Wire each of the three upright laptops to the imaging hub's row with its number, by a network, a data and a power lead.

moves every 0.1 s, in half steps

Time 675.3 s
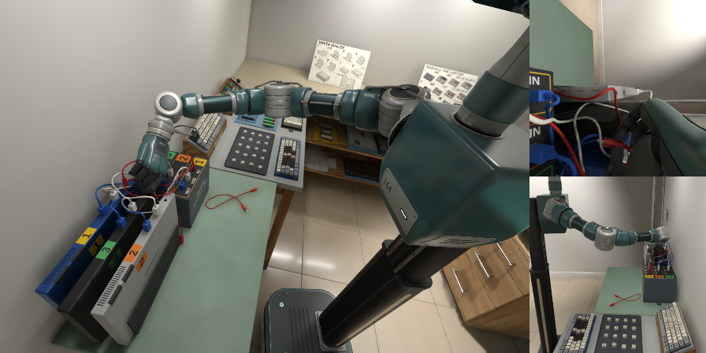C542 R438623361445576464548494413002t517534607i519555608m506545563r490543556l478542551e526582426

R535494487t501508496i501493496
R533496481t502509496i502492496
R522496480t502510495i502491495
R512494477498500502500t502512494i502490494
R506492475496500504500t502513494i501489494
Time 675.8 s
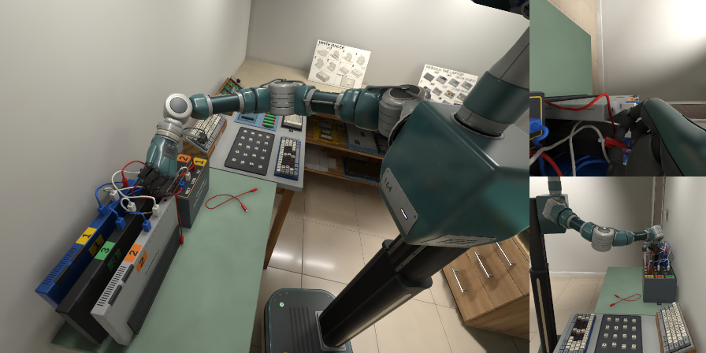C542 R444622357445575464549494413001t517534606i520555608m506545563r490543556l478542551e529581430

R502486480493500509500t503514494i502488493
R501478490491500515500t502511495i501490494
R502470498488500521500t502507497i500493496r500500499
R502470496484500527500t501506497i501494496
R495480490481500532500
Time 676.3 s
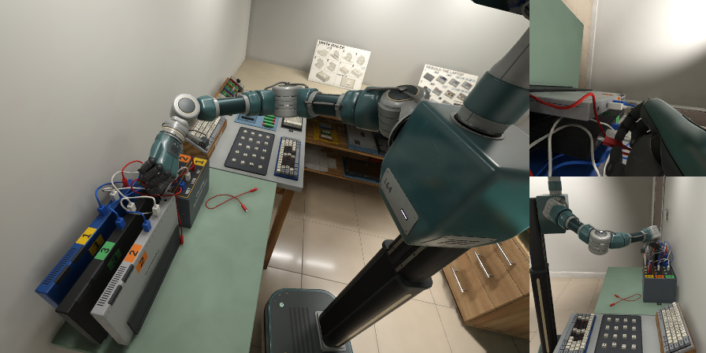C542 R443615354433560456550493414001t518534607i519555608m506545563r490543556l478542551e532584433

R489492489481500532500
R487500489482500530500e515538491
R491506491484500525500e513534491
R498506494489500519500e511530491
R504504498493500513500
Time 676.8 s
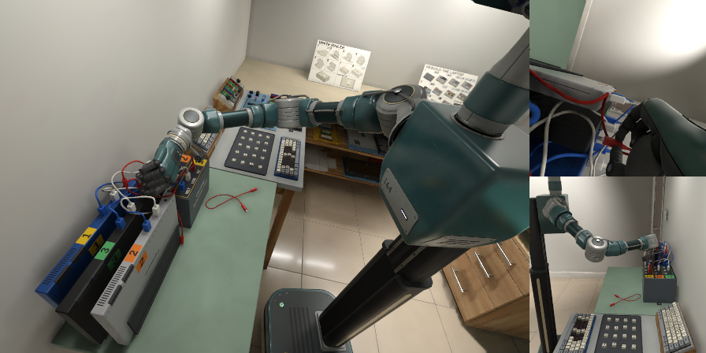C542 R440615353422537450552493415001t518534607i519555608m506545563r490543556l478542551e537593431

R504500498
hold
hold
hold
R502500496502500500500
R501500492
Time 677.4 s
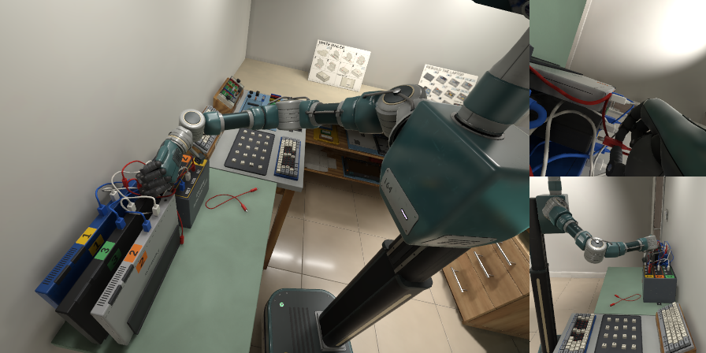C542 R440615352421536450552493415001t518534607i519555608m506545563r490543556l478542551e538595431

R503502492502500502500
R504504496
R504504498
R502502498
R502504498i501494497
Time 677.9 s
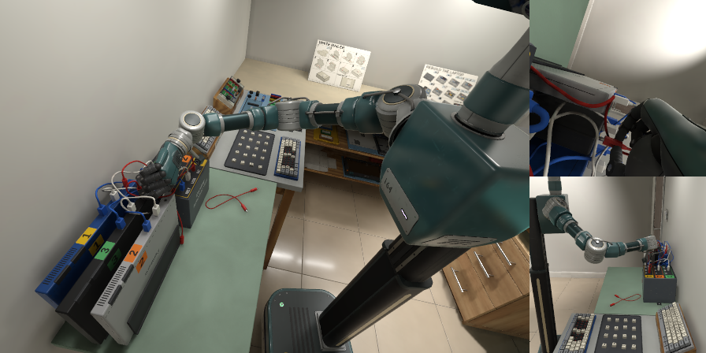C542 R440616352421536450552494415001t518534607i519555608m506545563r490543556l478542551e537595431

R502504498t500506498
R504504498
R504506498
hold
Rt501507497i502493496
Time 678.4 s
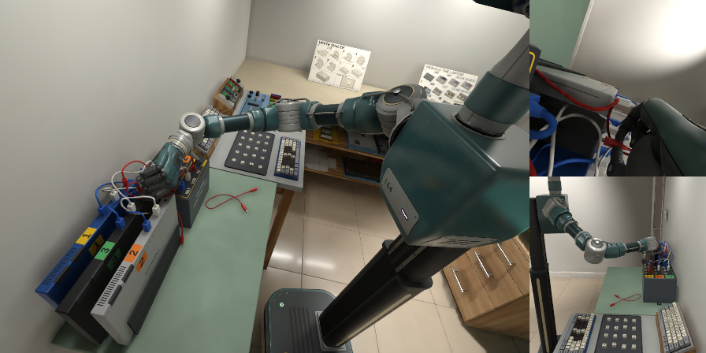C542 R440617352421536450552494415001t516534607i519555608m506545563r490543556l478542551e538596430

Rt502508496i502492495
Rt502509495i502491494
Rt502510495i501490494
R500502500502500498500t502512494i502487492
R502500500505498490500t502515492i502485490
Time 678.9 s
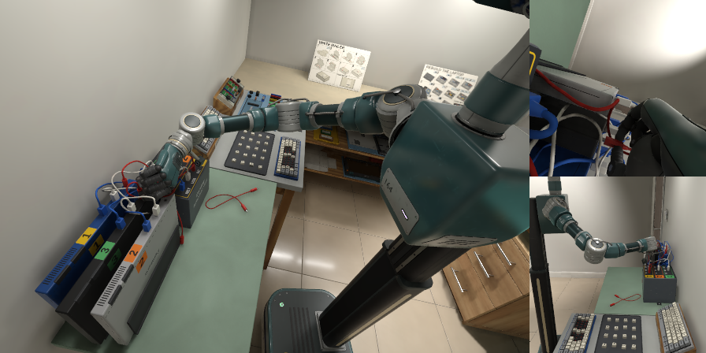C542 R440618352421536450552494415000t516535606i519555608m506545563r490543556l478542551e537596430

R502500498511498483500
R502500498514498479500t502514493i503486491
R502500500514500479500t502512494i502488492
R504502500509500485500t503513493i503486491
R506506500t503515492i503485490
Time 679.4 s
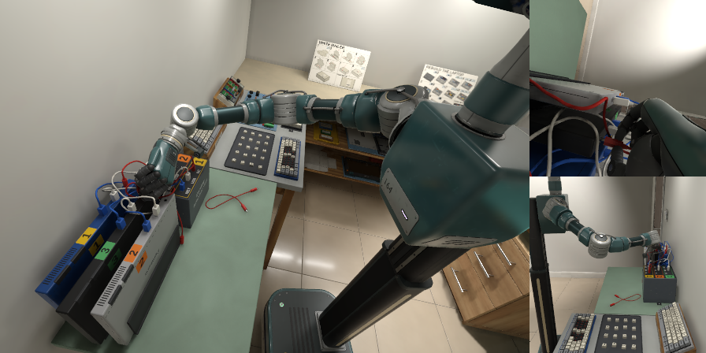C542 R440618351429553453552494415000t516535607i519556608m506545563r490543556l478542551e533589430

R504510500t503515491i503484489e498496500
R504512500e498500498
R502516500
R502520500
R502520498
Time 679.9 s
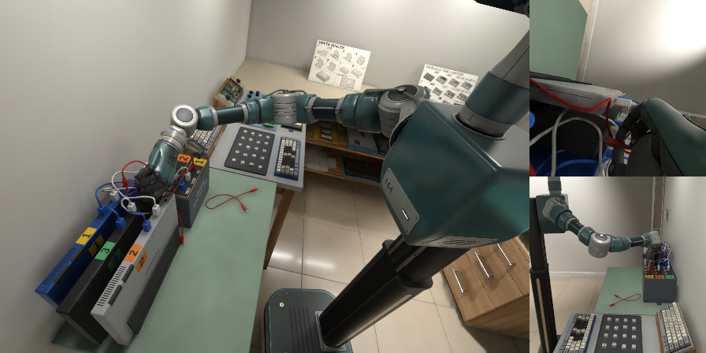C542 R440619352429553453552494415000t515535606i519556608m506545563r490543556l478542551e532589430

R504520498
R504522498
R506522498
hold
R508516499
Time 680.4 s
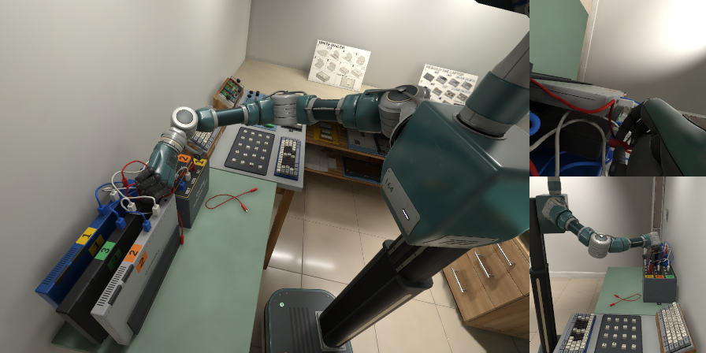C542 R440620351429553453552494415000t514535605i519555608m506545563r490543556l478542551e532590429

hold
R506516502
Rt507515493
R504514502
R502504500
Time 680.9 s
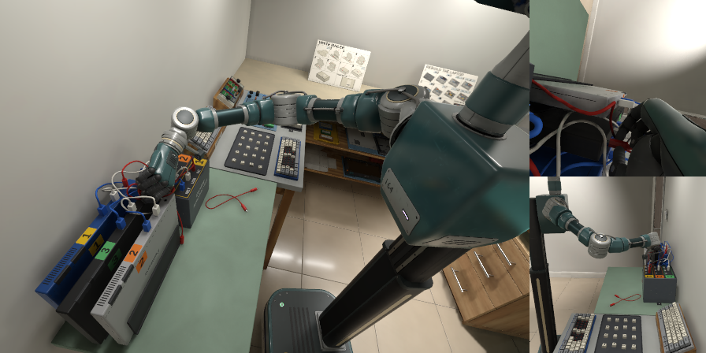C542 R440620352429553453552494415000t514535606i519555608m506545563r490543556l478542551e533590429

R502496500
hold
hold
R506498498
hold
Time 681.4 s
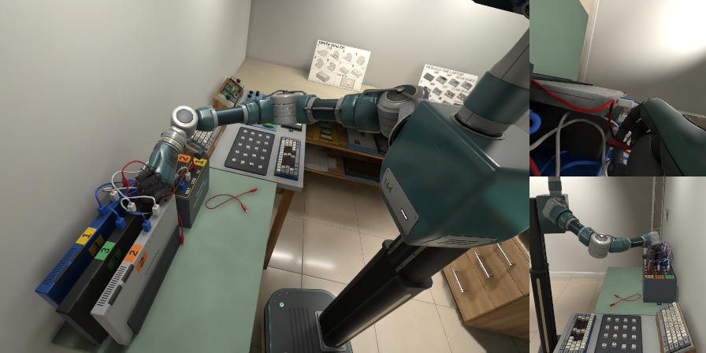C542 R440620352430554453552494415000t516535606i519555608m506545563r490543556l478542551e533589430

hold
R502498500494500496500t504518490i504482487
R502498502487500493500t505522487i505479483
R502500502483500491500
R502500500485500491500
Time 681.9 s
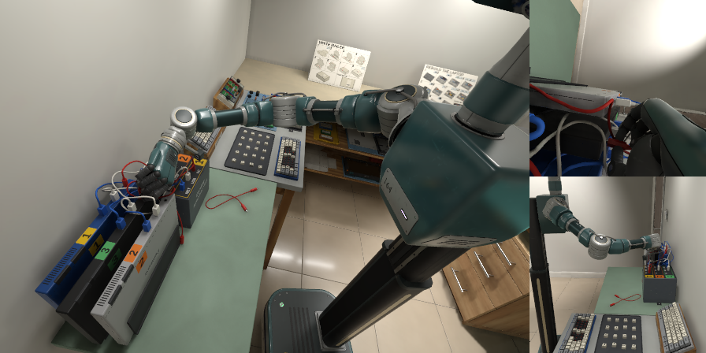C542 R440620352432552449551485415000t516535606i519555608m506545563r490543556l478542551e533591429

R504504500491500493500
R504506498
R504510498
R502514498
R502518498
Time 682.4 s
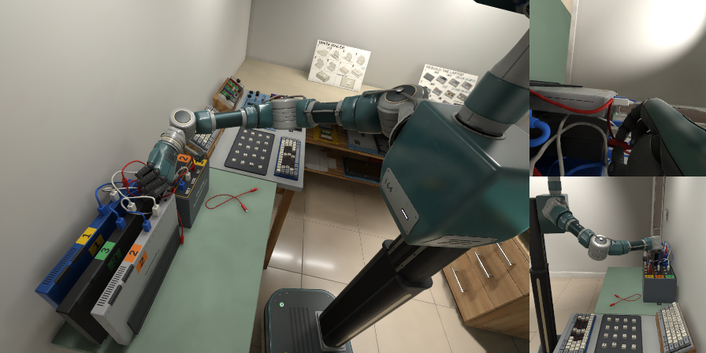C542 R440620352433552447551480416000t516535606i519555608m506545563r490543556l478542551e533593428

R502518500
R502518500
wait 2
R506516498t507522487i506478481
R506516496t507523487i506477481
R506516496
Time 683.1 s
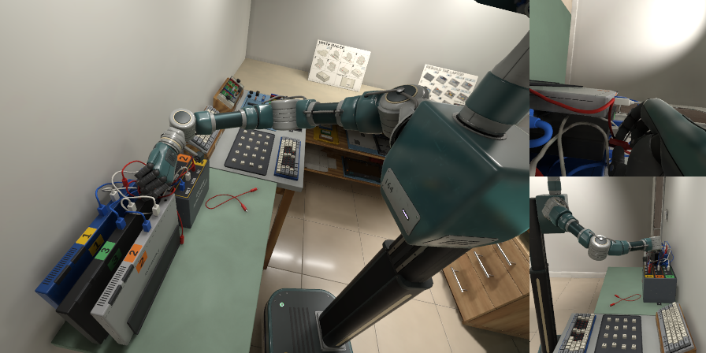C542 R440620352433552447551480416000t515535606i519555608m506545563r490543556l478542551e533593427

R508518495
R505522494
R506524496
R504524498t506524484i505478483
R504520500
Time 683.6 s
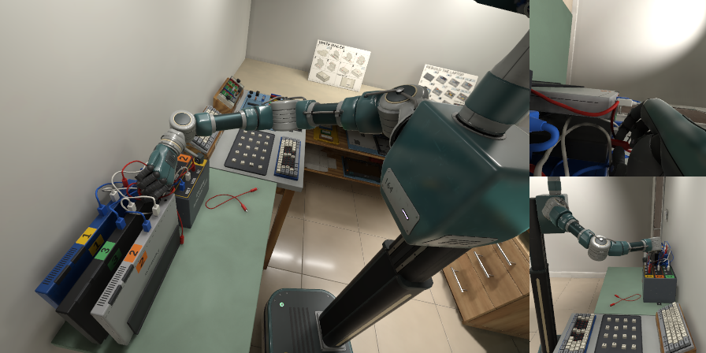C542 R440622352433552447551480416000t514535606i519555608m506545563r490543556l478542551e533594427

R506522500
hold
R506522498e500502500
R504520496
hold
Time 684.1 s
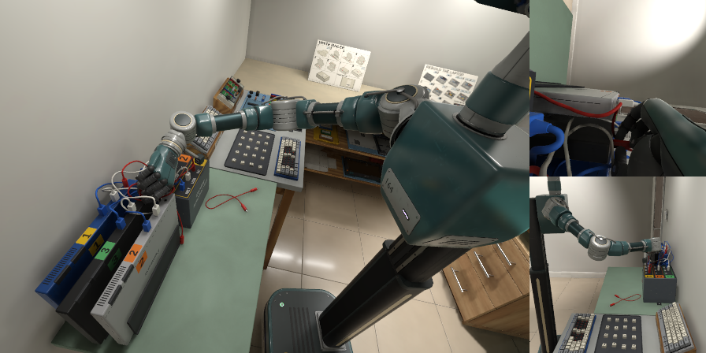C542 R440622352433552447551480416000t512536605i519556608m506545563r490543556l478542551e533593427

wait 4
R504514498t508521487i505479485
R506508498t508519489i504481487
R506502498t508518490i504482488
R504496498t507517491i504483489
R504492498t507516491
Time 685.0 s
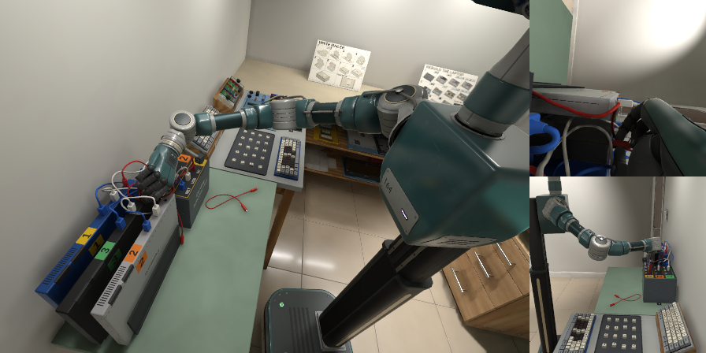C542 R440622352434553447551480416000t513536606i519555608m506545563r490543556l478542551e533593428

R504490498i504484490
R506490498t506512494i503488493
Rt505513493
Rt505515492i503486491
Rt505516491i503485490
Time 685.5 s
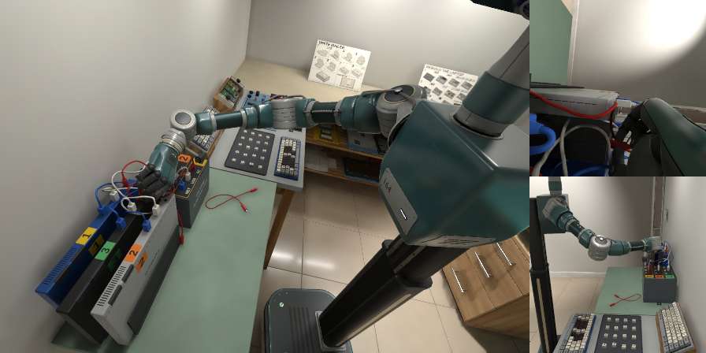C542 R441621352433553447551480416000t514535607i519555609m506545563r490543556l478542551e533593428

hold
hold
R502496498t503513494i501489493
R502498498t501504498i500496498
R504500498t499499500i498500500
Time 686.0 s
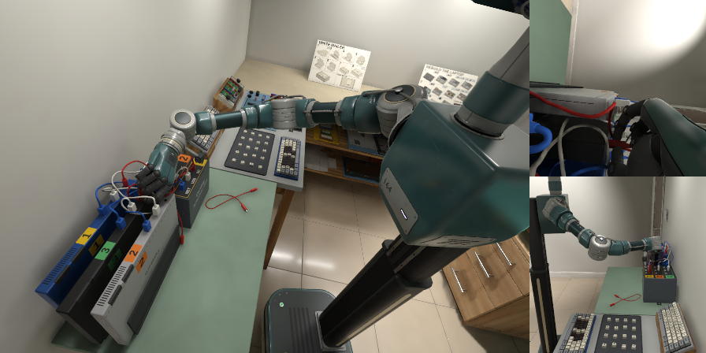C542 R441621352433552447551480416001t515534607i521555609m506545563r490543556l478542551e533593428

R506500500t500498500i497501500
R510494505t500498500i499502500
R519486511t500498499i500503499
R528474518t500496499i499507499m500500502r500499501l500499501
R538466523t501498499m500499505r500499502l500500503
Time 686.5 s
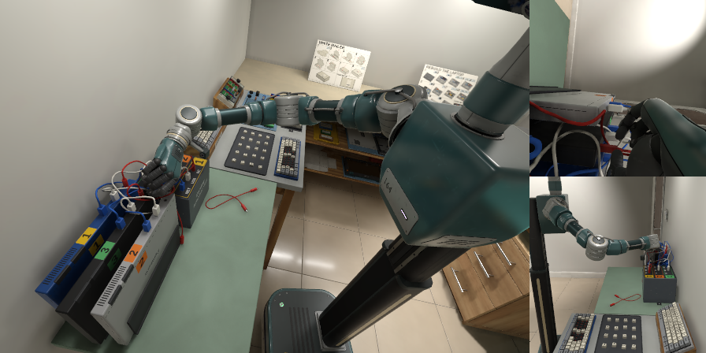C542 R445617355433553447551480416008t515530606i519561608m506545564r490542556l478542552e536591432

R559468515506504500500t502501500m500498507r500499505l500499504e538470553
R575474504510508499500t502502500m500499507r500499504l501498506
R556484497508506499500m500500506r500499506
R524494496504502500500r500499505l501500502
Rr500499504l500500502
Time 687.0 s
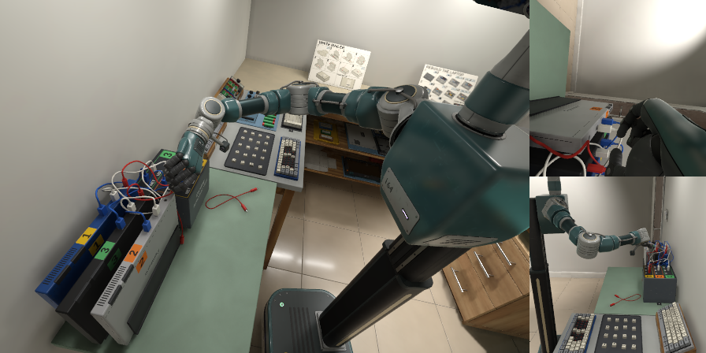C542 R456613356431556453547485413007t517531606i518563608m506544573r490540564l478540558e544585442

R498500498500500500500i500499499m500500501r500500502
Rr500500501
Rl501499501
hold
R502498500
hold
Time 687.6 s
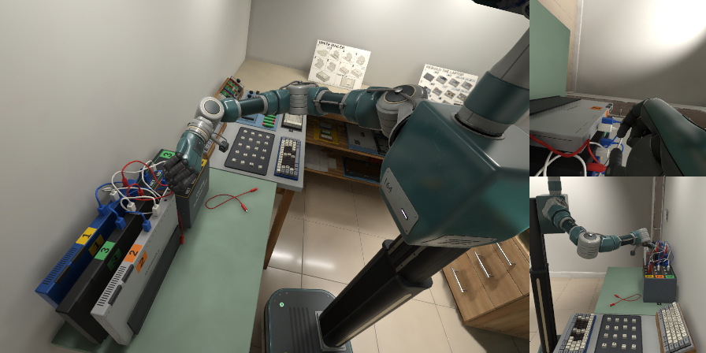C542 R456613357431555453547485413007t517531606i518562608m506543574r490540566l479539560e544585442

hold
hold
R536520495510510497500
R568544492518522495500
R575564490518528495500
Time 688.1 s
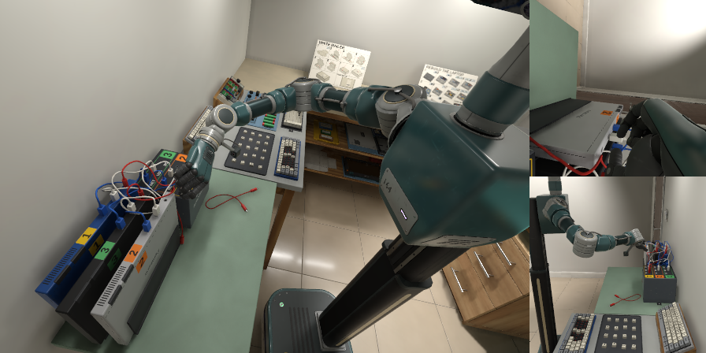C542 R464619357429561465538491408007t517531606i518562608m506543574r490540566l479539560e548583446

R559574491512528495500e520480518
R539574491508524497500e507488507
R527568492504520498500
R523564490504518498500e508526495
R521566490504518500500e523560488
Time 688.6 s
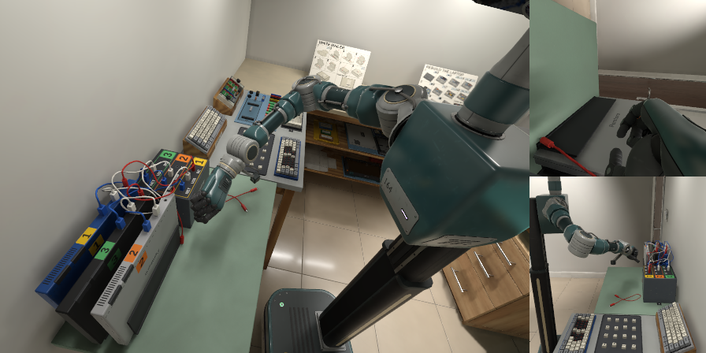C542 R472638356425564483518495402007t517531606i518562608m506543574r490540566l479539560e551582448

R517568489502520502500
R513574491502522504500
R505582490505526508500
R495582492507526509500
R482570497507520507500
